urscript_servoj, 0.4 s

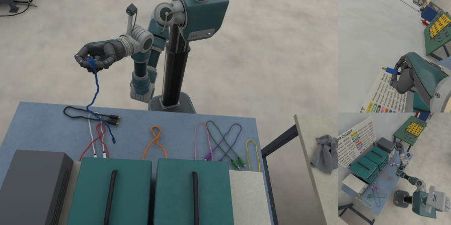R joints 47 27 22 129 -24 -80 98, 446 -496 652, 91 -33 24, -34 -94 0, 2, tips 17 35 105, 18 57 108, 7 46 63, -10 43 56, -22 42 51. Torso joints 785. Base. Camera 856 -454 1108, -44 21 -87, 31 95 8
servoj([0.8210, 0.4642, 0.3814, 2.2535, -0.4115, -1.4045, 1.7125])
rq_move(250)
set_thumb([0.017, 0.035, 0.105])
set_index([0.018, 0.057, 0.108])
set_middle([0.007, 0.046, 0.063])
set_ring([-0.010, 0.043, 0.056])
set_little([-0.022, 0.042, 0.051])
set_torso([0.785])
set_base([0.000, 0.000, 0.0000])

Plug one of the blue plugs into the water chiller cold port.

servoj([0.8186, 0.4669, 0.3906, 2.2509, -0.4052, -1.4015, 1.7120])
rq_move(255)
set_thumb([0.020, 0.052, 0.095])
set_index([0.022, 0.040, 0.096])
set_middle([0.007, 0.046, 0.062])
set_ring([-0.010, 0.044, 0.056])
set_base([0.000, 0.001, 0.0004])
